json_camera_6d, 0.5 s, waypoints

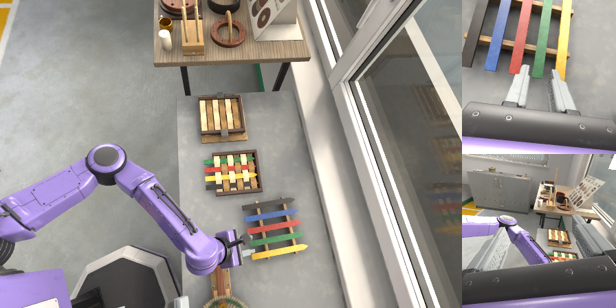R -120 229 348, -17 -89 42, 96 -25 -15, 94. L 53 282 749, 60 18 78, 18 92 -35, 30. Camera 851, 7 -37 -93
{"right": {"position": [-0.120, 0.229, 0.348], "rotation": [-0.240, -0.373, -0.897, 0.956, -0.249, -0.152], "gripper": 0.094}, "left": {"position": [0.053, 0.282, 0.749], "rotation": [0.779, -0.350, -0.521, 0.177, 0.919, -0.353], "gripper": 0.030}}

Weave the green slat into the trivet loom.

{"right": {"position": [-0.120, 0.229, 0.348], "rotation": [-0.240, -0.372, -0.897, 0.956, -0.250, -0.152], "gripper": 0.094}, "left": {"position": [0.070, 0.291, 0.780], "rotation": [0.776, -0.350, -0.524, 0.176, 0.919, -0.354], "gripper": 0.030}}
